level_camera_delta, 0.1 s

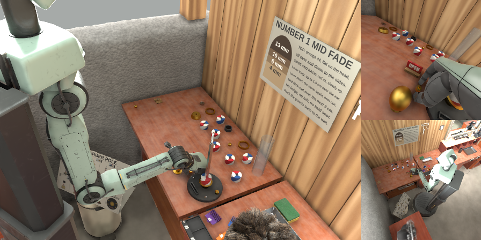R 103 1057 906, -11 97 20, 87 0 50, 14, tips 20 33 149, 21 80 150, 8 52 89, -13 49 79. Base. Camera 1836, 3 64 77, 100 -5 0

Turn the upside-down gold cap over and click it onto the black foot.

R500501500500500500494t500504500i500495500r500500500 B500500500
